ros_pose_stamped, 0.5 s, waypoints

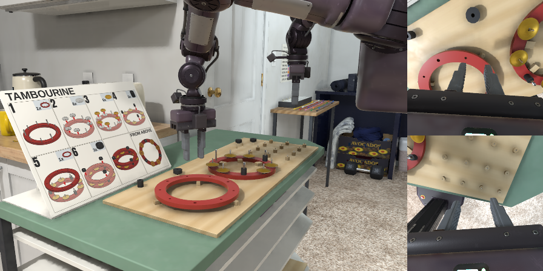R 379 -289 195, 0 0 -100, 32 -95 0, 51. L 509 152 87, -1 0 -100, -50 -86 0, 31. Base. Camera 24 887 334, 51 -83 -22, -85 -52 0
right_pose: {position: {x: 0.3792, y: -0.2889, z: 0.1953}, orientation: {x: -0.987, y: -0.162, z: 0.000, w: 0.001}}
right_gripper: {position: 0.0510}
left_pose: {position: {x: 0.5085, y: 0.1517, z: 0.0865}, orientation: {x: 0.966, y: -0.260, z: -0.003, w: 0.001}}
left_gripper: {position: 0.0309}
base: {forward: 0.0000, left: 0.0000, turn_left: 0.000}

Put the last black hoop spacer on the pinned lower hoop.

right_pose: {position: {x: 0.3791, y: -0.2887, z: 0.1953}, orientation: {x: -0.987, y: -0.162, z: 0.000, w: 0.001}}
left_pose: {position: {x: 0.6039, y: 0.2430, z: 0.0737}, orientation: {x: 0.966, y: -0.260, z: -0.001, w: 0.000}}
